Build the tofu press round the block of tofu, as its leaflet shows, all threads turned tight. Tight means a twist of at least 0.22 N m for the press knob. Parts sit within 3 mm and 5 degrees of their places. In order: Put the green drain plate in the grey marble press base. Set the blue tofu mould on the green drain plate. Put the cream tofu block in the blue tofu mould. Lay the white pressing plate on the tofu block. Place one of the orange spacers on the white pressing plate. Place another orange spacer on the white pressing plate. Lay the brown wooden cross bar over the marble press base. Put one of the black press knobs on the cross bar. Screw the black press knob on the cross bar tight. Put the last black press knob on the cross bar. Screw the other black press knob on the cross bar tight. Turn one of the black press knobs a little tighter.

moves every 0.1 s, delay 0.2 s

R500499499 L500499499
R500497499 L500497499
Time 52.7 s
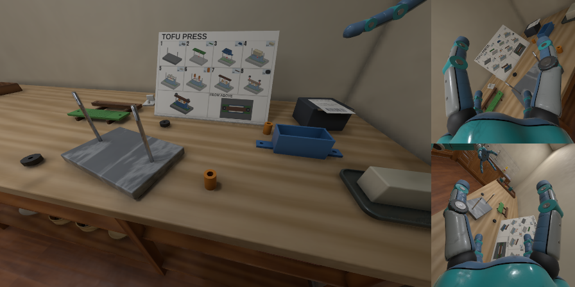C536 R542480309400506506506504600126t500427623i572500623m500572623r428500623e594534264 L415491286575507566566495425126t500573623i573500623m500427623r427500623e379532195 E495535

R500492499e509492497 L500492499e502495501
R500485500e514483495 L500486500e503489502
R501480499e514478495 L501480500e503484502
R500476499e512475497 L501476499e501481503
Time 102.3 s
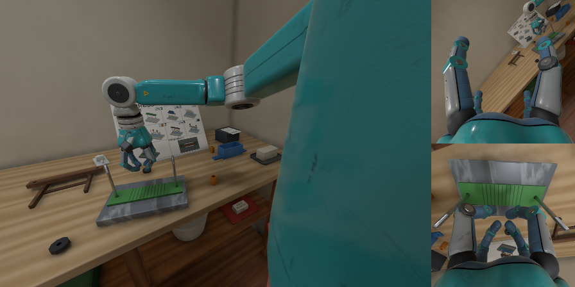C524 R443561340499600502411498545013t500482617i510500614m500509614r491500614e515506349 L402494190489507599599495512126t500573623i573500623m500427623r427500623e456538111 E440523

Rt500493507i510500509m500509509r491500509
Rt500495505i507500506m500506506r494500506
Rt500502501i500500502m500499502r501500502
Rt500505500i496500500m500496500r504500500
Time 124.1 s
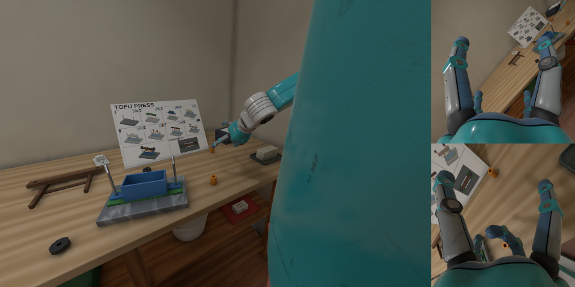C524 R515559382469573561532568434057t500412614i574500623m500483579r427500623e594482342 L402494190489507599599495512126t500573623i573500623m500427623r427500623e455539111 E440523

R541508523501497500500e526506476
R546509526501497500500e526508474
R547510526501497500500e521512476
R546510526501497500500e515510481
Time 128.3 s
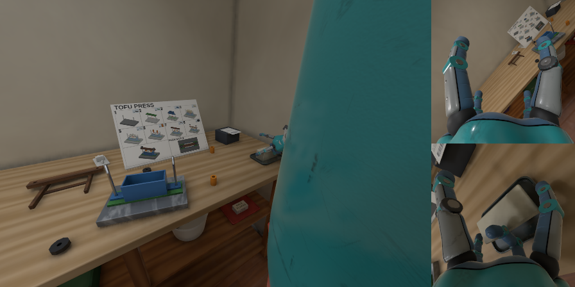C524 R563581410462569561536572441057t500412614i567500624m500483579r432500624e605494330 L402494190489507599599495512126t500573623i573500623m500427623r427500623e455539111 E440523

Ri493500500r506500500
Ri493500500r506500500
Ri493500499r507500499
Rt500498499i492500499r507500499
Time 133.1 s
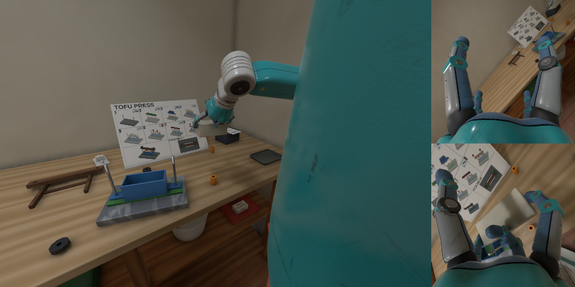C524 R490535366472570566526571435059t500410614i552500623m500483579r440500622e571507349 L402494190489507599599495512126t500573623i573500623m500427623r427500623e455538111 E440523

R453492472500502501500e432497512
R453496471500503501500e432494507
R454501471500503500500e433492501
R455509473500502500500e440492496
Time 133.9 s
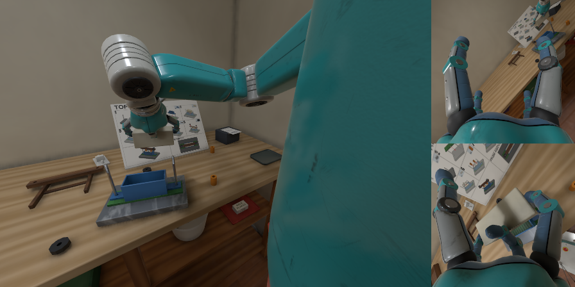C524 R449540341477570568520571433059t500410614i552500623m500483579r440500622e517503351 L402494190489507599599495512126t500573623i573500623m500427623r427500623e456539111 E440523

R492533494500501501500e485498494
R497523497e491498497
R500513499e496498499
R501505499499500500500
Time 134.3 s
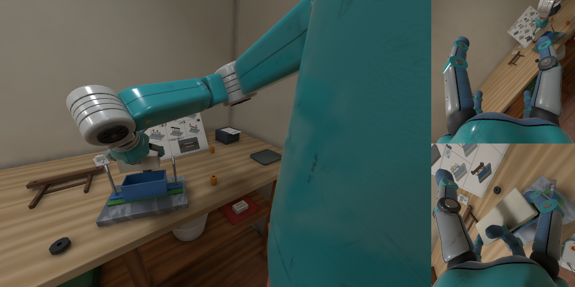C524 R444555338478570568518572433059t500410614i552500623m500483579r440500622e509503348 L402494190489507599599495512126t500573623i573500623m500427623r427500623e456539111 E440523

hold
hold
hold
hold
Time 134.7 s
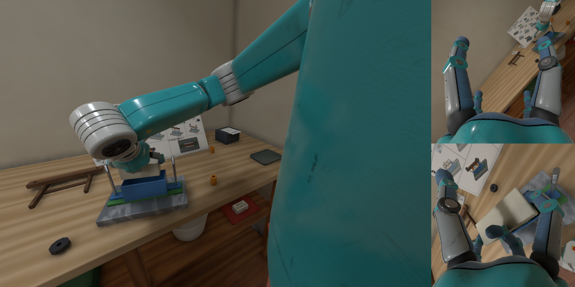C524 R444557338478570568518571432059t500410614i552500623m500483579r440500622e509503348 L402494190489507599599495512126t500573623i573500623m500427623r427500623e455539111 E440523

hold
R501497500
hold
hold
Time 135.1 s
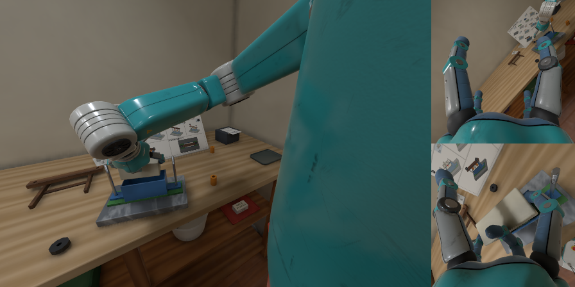C524 R444557338478570568518571432059t500410614i552500623m500483579r440500622e509502348 L402494190489507599599495512126t500573623i573500623m500427623r427500623e455539111 E440523

hold
hold
hold
hold
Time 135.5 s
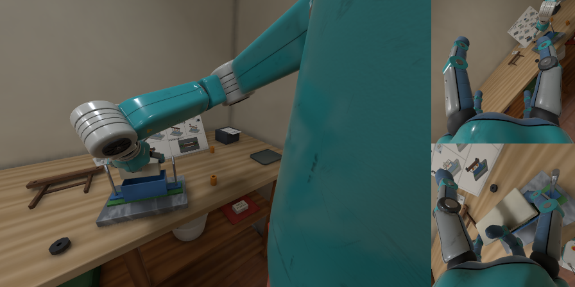C524 R444557339478570568518571432059t500410614i552500623m500483579r440500622e509502348 L402494190489507599599495512126t500573623i573500623m500427623r427500623e455539111 E440523

R502502500
R503506500499499500500e501497502
R503507500e499494502
R501505500500499500500e498495501
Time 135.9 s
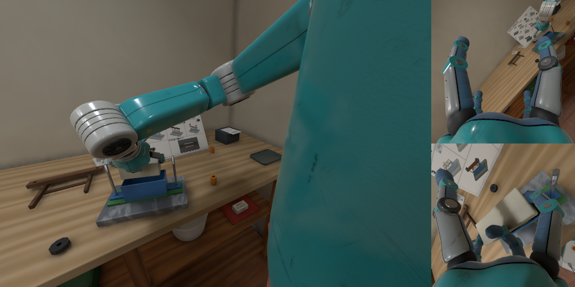C524 R445558339479571568518571432059t500410614i552500623m500483579r440500622e509502348 L402494190489507599599495512126t500573623i573500623m500427623r427500623e455539111 E440523

R500505500e498497500
R501506500e497498499
R501509499e496499498
R501511497e495501497
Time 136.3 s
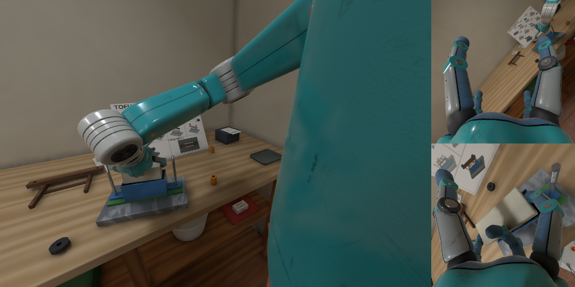C524 R445562339478571567519571432059t500410614i552500623m500483579r440500622e508500348 L402494190489507599599495512126t500573623i573500623m500427623r427500623e455539111 E440523

R501511497e497504497
R501510498e498506497
R501506499
R501503499i499500500
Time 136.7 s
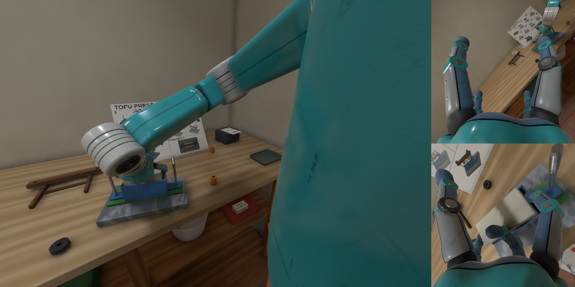C524 R445567338478571567519571432059t500410614i552500623m500483579r440500622e507502347 L402494190489507599599495512126t500573623i573500623m500427623r427500623e456539111 E440523

Ri498500500
Ri496500500
Ri491500501
Ri485500501
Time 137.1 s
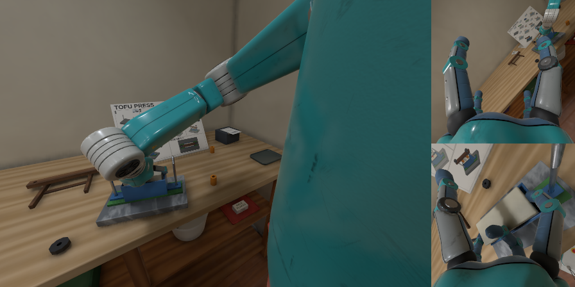C524 R445568338478571567520571432059t500410614i557500623m500483579r443500622e507502347 L402494190489507599599495512126t500573623i573500623m500427623r427500623e456539111 E440523

R502498499i483500500
R502496498e497493501
R501496498
Ri485500500r514500501
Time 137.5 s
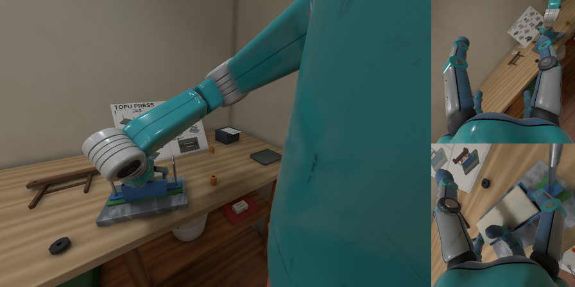C524 R445568338478571567519571432059t500410614i556500623m500483579r443500623e506501347 L402494190489507599599495512126t500573623i573500623m500427623r427500623e455539111 E440523

hold
hold
Ri506500501r494500501
Ri508500500r495500501
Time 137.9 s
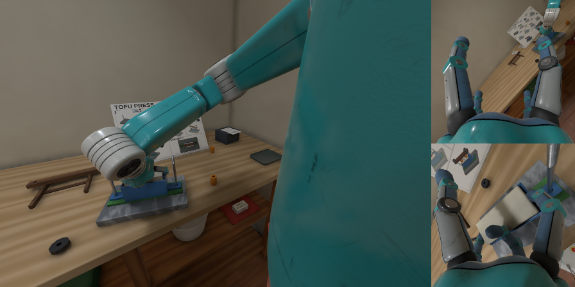C524 R445568338478571567519570432059t500410614i555500623m500483579r442500623e506500347 L402494190489507599599495512126t500573623i573500623m500427623r427500623e455539111 E440523

Ri510500500r494500501
Ri509500499r493500500
Ri505500500r493500500
Ri501500500
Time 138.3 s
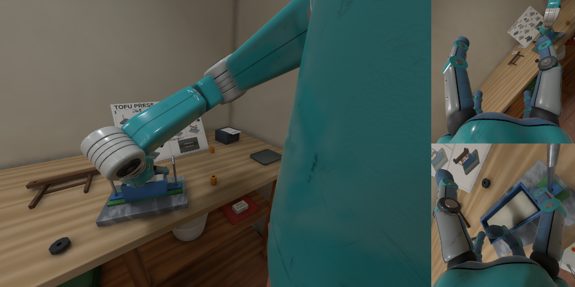C524 R445567337478571567519570432059t500410614i564500623m500483579r436500624e506500347 L402494190489507599599495512126t500573623i573500623m500427623r427500623e455539111 E440523

hold
hold
hold
R501488500
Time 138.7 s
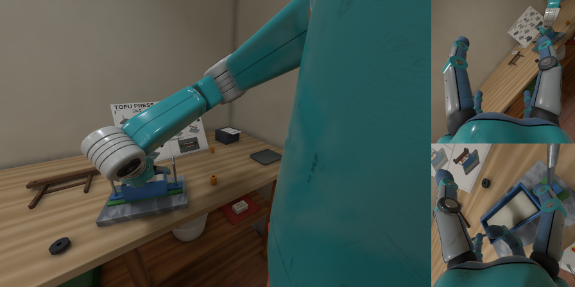C524 R445567337478571567519570432059t500410614i567500623m500483579r430500624e506500347 L402494190489507599599495512126t500573623i573500623m500427623r427500623e455539111 E440523

R501475499
R500465499e497474506
R500461499e495467506
R501460500e498471505
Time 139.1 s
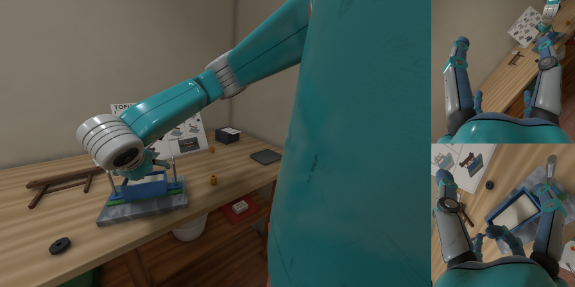C524 R445559337478571567519570432059t500410614i566500623m500483579r430500624e506494349 L402494190489507599599495512126t500573623i573500623m500427623r427500623e455539111 E440523

R503464498e502478505
R505474497e501482503
R507485496e501488502
R505493497e500493501
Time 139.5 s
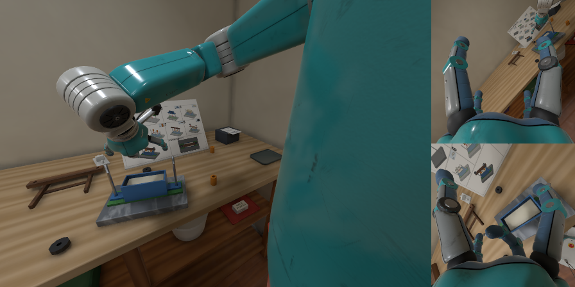C524 R446544337478571567519571432059t500410614i566500623m500483579r430500624e506483351 L402494190489507599599495512126t500573623i573500623m500427623r427500623e455539111 E440523

Re500499500
hold
hold
R500499499
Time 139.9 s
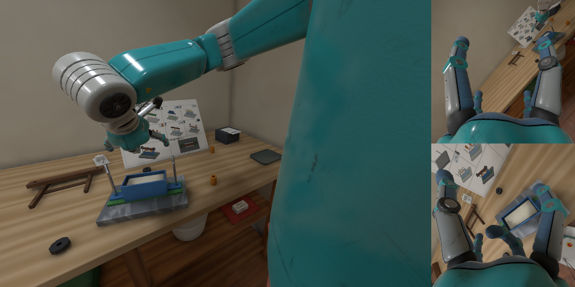C524 R447543336478571567519571432059t500410614i566500623m500483579r430500624e506482351 L402494190489507599599495512126t500573623i573500623m500427623r427500623e456539111 E440523

hold
Rt500502502i488500502r506500501
Rt500501500i478500503r522500505
Ri478500502r522500504
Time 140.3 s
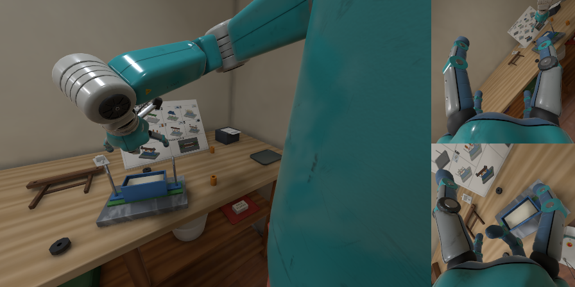C524 R447543336478571567519571432059t500411614i564500624m500483579r431500624e506482351 L402494190489507599599495512126t500573623i573500623m500427623r427500623e456539111 E440523

Ri479500500r522500502
Ri480500499r522500500
Rt500499500i482500498r522500498
Rt500499500i484500498r518500497
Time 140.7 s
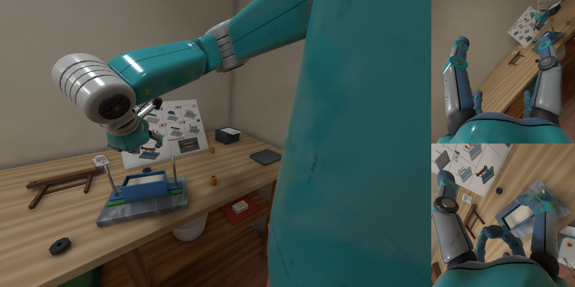C524 R447543336478571567519571432058t500412614i537500625m500483579r458500628e506482351 L402494190489507599599495512126t500573623i573500623m500427623r427500623e456539111 E440523

Rr513500497
Rr508500497
Rr504500498
hold
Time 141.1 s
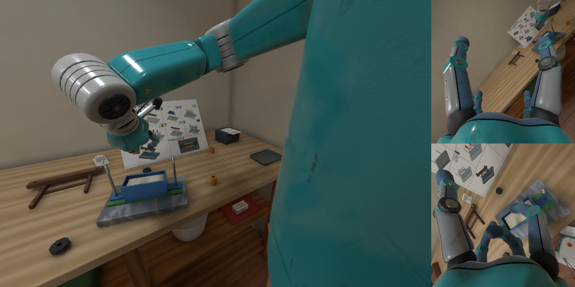C524 R447543336478571567519571432059t500411614i523500623m500483579r477500624e506482351 L402494190489507599599495512126t500573623i573500623m500427623r427500623e456539111 E440523

hold
B501500502
B506500509
B512500520
B518501531
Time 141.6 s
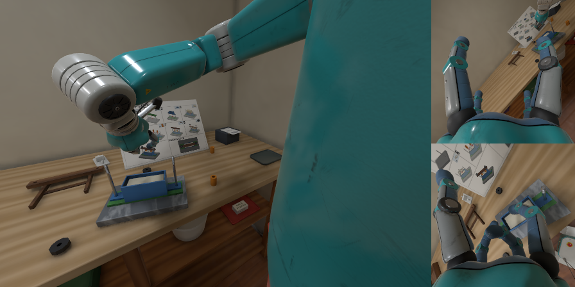C524 R447543336478571567519571432059t500411614i522500623m500483579r478500623e505482351 L402494190489507599599495512126t500573623i573500623m500427623r427500623e455539111 E440523

L499500500 B524501542
R499499499 B530502548
L500499499 B535503553
R498499500 B539504559
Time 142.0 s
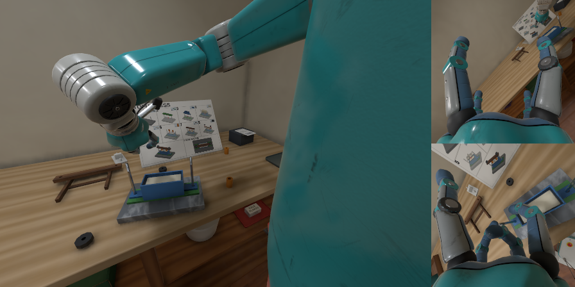C524 R447543336478571567519571432059t500411614i522500623m500483579r478500623e501482352 L402494190489507599599495512126t500573623i573500623m500427623r427500623e456539111 E440523

B543505563
R500499500500499500500 B547507565
B548509564
R499499499 B549510563
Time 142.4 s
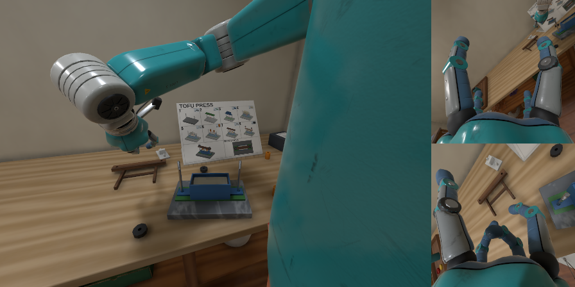C524 R447543336478571567519571432059t500411614i522500623m500483579r478500623e499482352 L402494190489507599599495512126t500573623i573500623m500427623r427500623e457539111 E440523

B549511560
B549513557
R500499500 B548514554
B546515553
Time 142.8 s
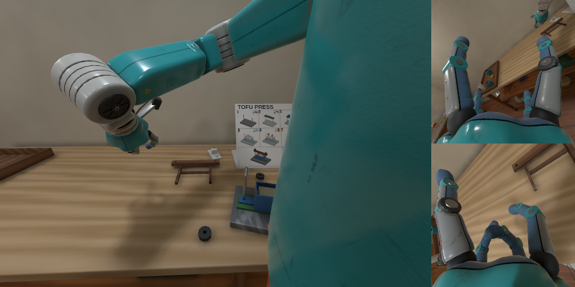C524 R447543336477571567520570432059t500411614i522500623m500483579r478500623e505482351 L402494190489507599599495512126t500573623i573500623m500427623r427500623e456539111 E440523

B543517548
L500499499 B539518541
B534520533
B528521525
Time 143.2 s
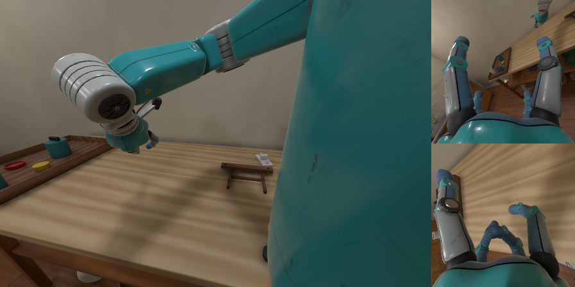C524 R447543336477571567520570432059t500411614i522500623m500483579r478500623e501482352 L402494190489507599599495512126t500573623i573500623m500427623r427500623e456539111 E440523

B522522515
B515523505
R503498499 L501498500 B509524496
R504498499500501500500 B502525487
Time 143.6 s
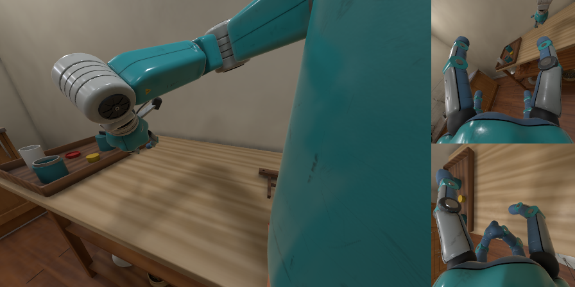C524 R447543336478571567520570432059t500411614i522500623m500483579r478500623e504482351 L402494190489507599599495512126t500573623i573500623m500427623r427500623e456539111 E440523

hold
hold
hold
hold
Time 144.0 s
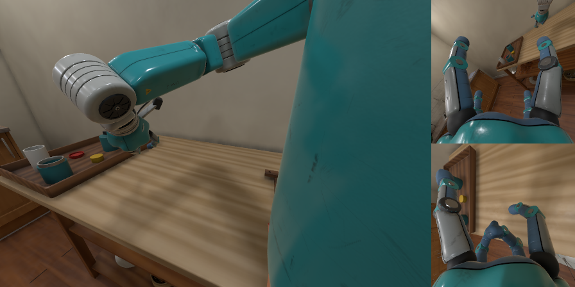C524 R447543336478571567519570432059t500411614i522500623m500483579r478500623e506482351 L402494190489507599599495512126t500573623i573500623m500427623r427500623e456539111 E440523

hold
L501499500
hold
hold
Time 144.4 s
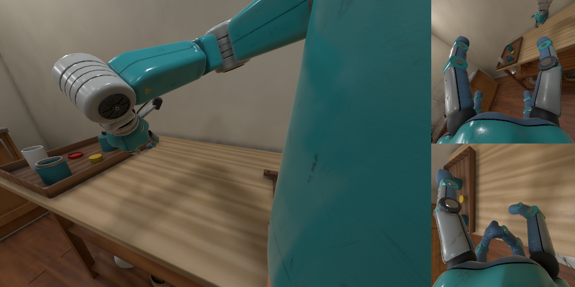C524 R447543336478571567519570432059t500411614i522500623m500483579r478500623e506482351 L402494190489507599599495512126t500573623i573500623m500427623r427500623e456539111 E440523

hold
R514502504498503500500 B500500500
R530505508497506501500
R540508513495509501500
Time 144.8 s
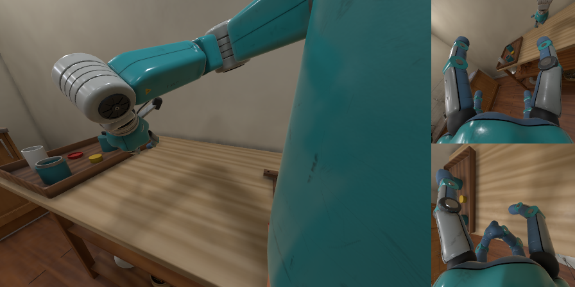C524 R448543336478571567519570431059t500411614i522500623m500483579r478500623e507482352 L402494190489507599599495512126t500573623i573500623m500427623r427500623e455539112 E440523

R547507514494512502500 L503498498
R550507513494514502500
R549509514493515501500
R548510516493516501500e541492507
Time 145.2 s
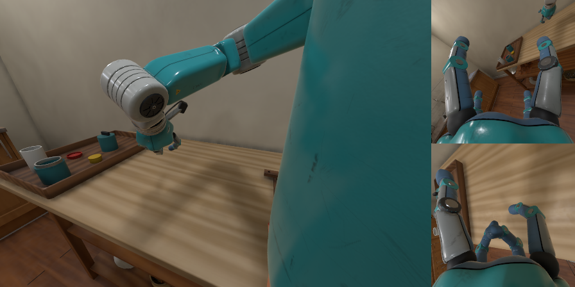C524 R466546342487576564506565424059t500411614i522500623m500483579r478500623e523483358 L402494190489507599599495512126t500573623i573500623m500427623r427500623e456539111 E440523

R549510515494517501500e541490505
R551509514494519501500e540489502
R552508514494520500500 L502499500
R550509515495520500500
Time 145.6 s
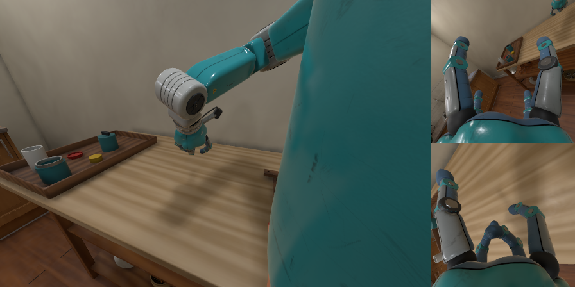C524 R488552348501582557485557419059t500411614i522500623m500483579r478500623e542479360 L402494190489507599599495512126t500573623i573500623m500427623r427500623e456539111 E440523

R549509516495521500500
R549509516495521499500
R549509515496521498500
R549509515497522498500
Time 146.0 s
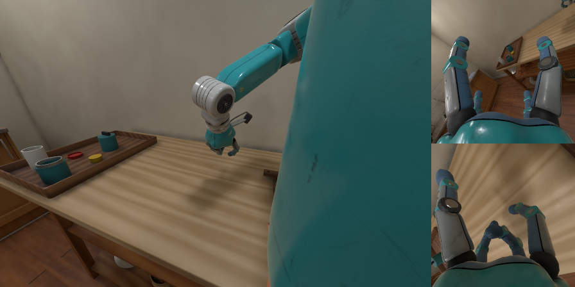C524 R510556355518586547460550423059t500411614i522500623m500483579r478500623e559472358 L402494190489507599599495512126t500573623i573500623m500427623r427500623e456539111 E440523

R549509515498522497500
R549510515499521497500
R549510515499521497500
R549509515500521496500
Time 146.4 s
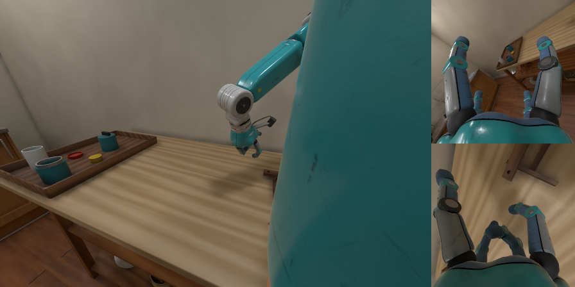C524 R532560361535587535439549438059t500411614i522500623m500483579r478500623e569467355 L402494190489507599599495512126t500573623i573500623m500427623r427500623e456539111 E440523

R549509515501521495500
R549509515501520495500
R549509515501519494500
R549509515502518494500
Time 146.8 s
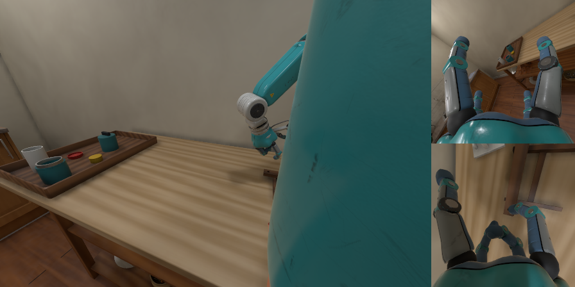C524 R554565368550584522425554461059t500411614i522500623m500483579r478500623e574464352 L402494190489507599599495512126t500573623i573500623m500427623r427500623e456539111 E440523

R549510515502517494500
R549510514502516494500
R548509514503515494500
R548509514503513494500
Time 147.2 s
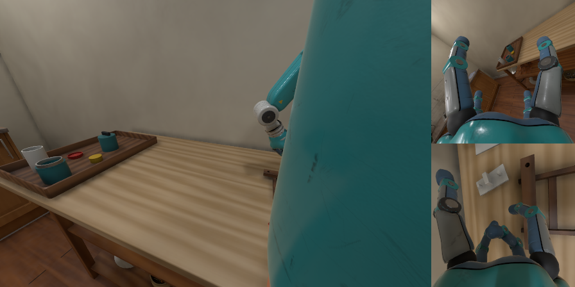C524 R576569375562578508423562484059t500411614i522500623m500483579r478500623e576466352 L402494190489507599599495512126t500573623i573500623m500427623r427500623e456539111 E440523

R545509513502511495500
R536507511502508496500
R526504508502505497500e495507503
R513501504501503498500e497505502
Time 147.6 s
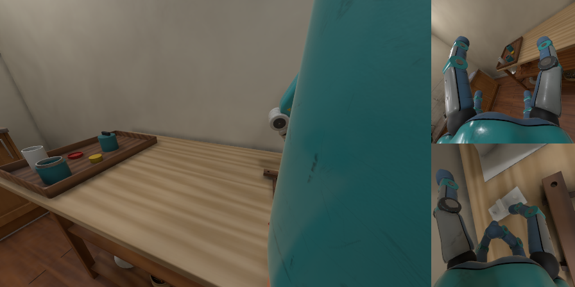C524 R596574381569573499427569501059t500411614i522500623m500483579r478500623e576471352 L402494190489507599599495512126t500573623i573500623m500427623r427500623e456539111 E440523

Re500502500
R501499499500500500500
hold
hold
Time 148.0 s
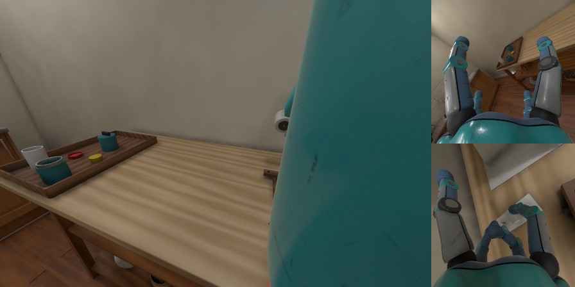C524 R601574382570571497429570504059t500411614i522500623m500483579r478500623e575471353 L402494190489507599599495512126t500573623i573500623m500427623r427500623e456539111 E440523

hold
hold
hold
hold
